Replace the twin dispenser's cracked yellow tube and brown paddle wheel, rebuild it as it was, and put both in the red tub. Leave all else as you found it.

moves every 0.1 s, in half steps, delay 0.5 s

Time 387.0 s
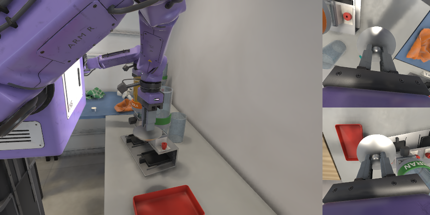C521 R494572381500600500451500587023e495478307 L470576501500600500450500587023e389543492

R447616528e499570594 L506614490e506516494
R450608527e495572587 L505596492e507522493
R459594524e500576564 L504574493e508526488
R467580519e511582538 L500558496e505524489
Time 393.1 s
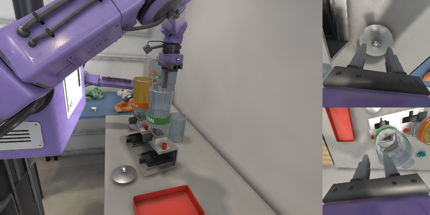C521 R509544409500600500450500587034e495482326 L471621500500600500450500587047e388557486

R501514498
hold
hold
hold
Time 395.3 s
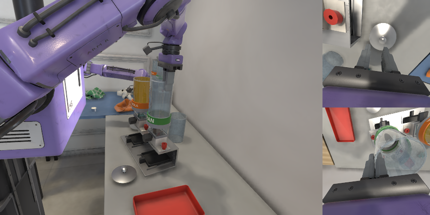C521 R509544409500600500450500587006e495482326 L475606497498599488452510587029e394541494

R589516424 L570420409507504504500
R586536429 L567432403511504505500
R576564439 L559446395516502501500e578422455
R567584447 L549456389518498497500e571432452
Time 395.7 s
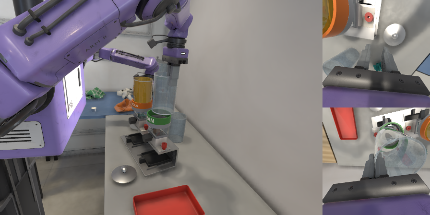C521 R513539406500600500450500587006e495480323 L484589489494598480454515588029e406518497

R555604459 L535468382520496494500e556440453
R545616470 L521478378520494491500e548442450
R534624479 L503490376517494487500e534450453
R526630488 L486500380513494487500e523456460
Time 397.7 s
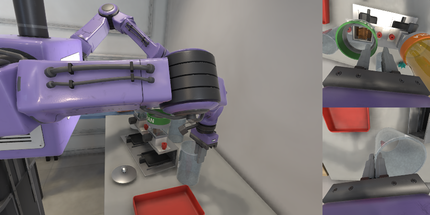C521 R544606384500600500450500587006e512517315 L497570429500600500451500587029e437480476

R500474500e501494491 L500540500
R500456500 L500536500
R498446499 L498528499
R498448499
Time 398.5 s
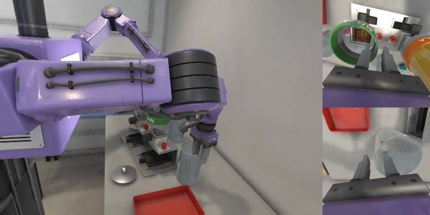C521 R544604385500600500450500587034e512516314 L497576430500600500451499587029e440481475

R419492496528510515500e501500425
R415496500539514520500e498512406
R416498506549518524500e494526397
R421500512557520526500e490546392
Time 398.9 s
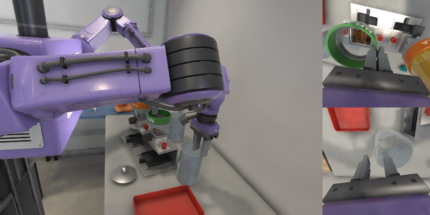C521 R544596384500600500451500587034e511511312 L497579429500600500450500587008e441482476

R428500513559522526500e484560390
R435500516563522524500 Le501504503
R440502516564522522500
R443502518568522520500
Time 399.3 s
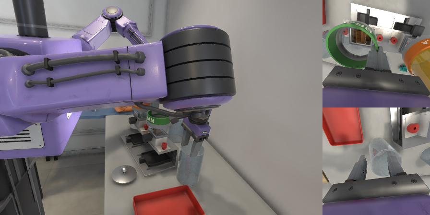C521 R531594384493599515456483588050e511510301 L497579429500600500450500587004e441482476

R444502521568522517500
R446502522569522515500
R448504522567522514500
R455506519559520511500
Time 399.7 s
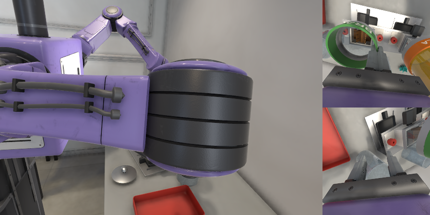C521 R519594386483586548471449581050e509518283 L497579429500600500450500587004e441482476

R462508516550518508500
R471508512538516503500
R477508509529512502500
R486504508518508502500
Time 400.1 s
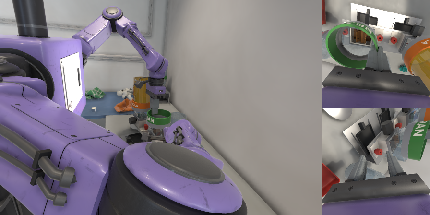C521 R509594390483559579487419558050e503533269 L497579429500600500450500587004e441482476

hold
R499500502
hold
hold
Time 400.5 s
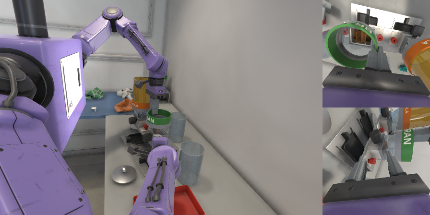C521 R502595393490531594497405531050e492553262 L497579429500600500450500587004e441482476

R487502506 L500486500
R473502513 L501472503
R454498523 L505452510
R444494528 L510440525
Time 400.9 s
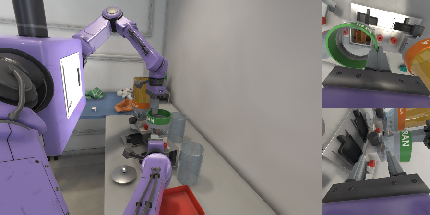C521 R500596394493524597498403524050e486560261 L497579429500600500450500587004e441482476

R443494530503500499500 L519436552e462502519
R448496526504500500500 L528440579e460512529
R460502522512502500500 L531454607e461524535
R470506521519504500500 L529468623e463528536
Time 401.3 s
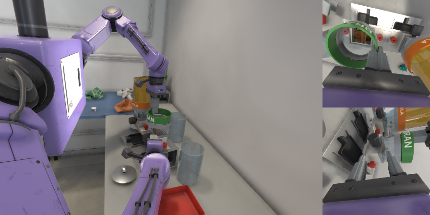C521 R499596394493524597499403524050e487560262 L497577429500600500450500587004e440482476

R489516514525508502500 L521486624e467534533
R503522507529510502500 L514498620e471536531
R517528499528512501500 L507512620e471540531
R521530497522510500500 L499524625e470544533
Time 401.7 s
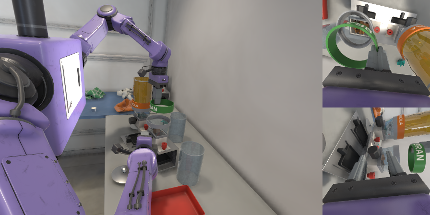C521 R490595399493523597498403523050e490560265 L500567437500600500450501587004e434481479

R518524502 L491538629e467550533
R511514512507504500500 L483548631e465554532
R505506515 L475558629e464558531
R501502510 L468564624e463560529
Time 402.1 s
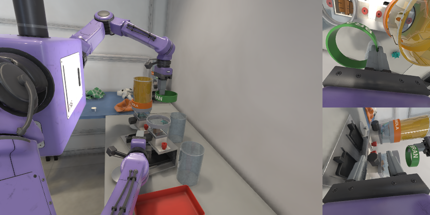C521 R486597402496510599500401510050e474576266 L504563457500600499450501587004e428487485

L461570617e462564526
L457574612
L451580607
L448582604
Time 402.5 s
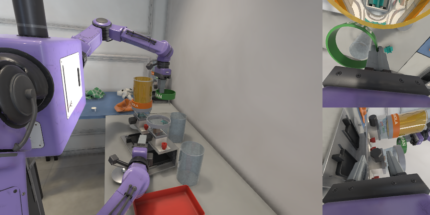C521 R489601403500500600500400500050e459586271 L503568478500600499450501587004e422495490

L444586599
L442588596
L440592590
L438594586
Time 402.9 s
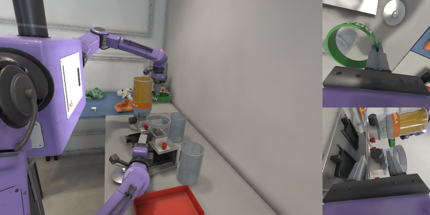C521 R489601404500500600500400500050e459587272 L497579498500600499450501587004e416505495

L436596582
L434596581
L436596575
L439592570
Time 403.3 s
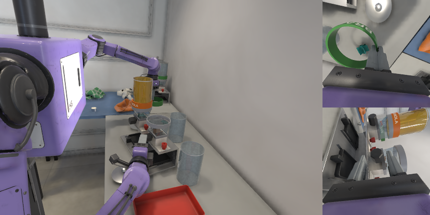C521 R489601404500500600500400500050e459587272 L488594516500600499450501587004e410515497

L446586558
L457574546
L469562530
L482552517
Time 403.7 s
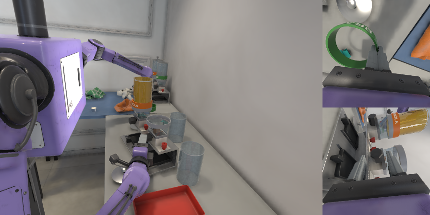C521 R489601404500500600500400500050e459587272 L479608528500600499450501587004e409520498

L493540507
L498532503
L500520500
hold
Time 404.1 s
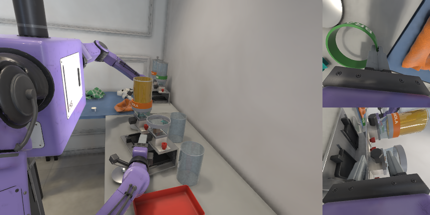C521 R489601404501500600500400500050e459587272 L468625540500600499450500587004e414522498

hold
hold
L500504500
hold
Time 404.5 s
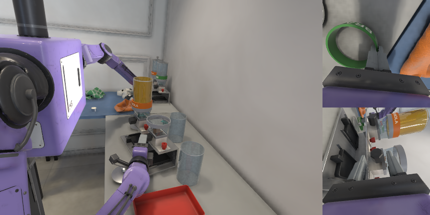C521 R489601404501500600500400500050e459587272 L466633543500600500450500587004e419524497

hold
hold
Re523488493
Re542480489
Re555472488
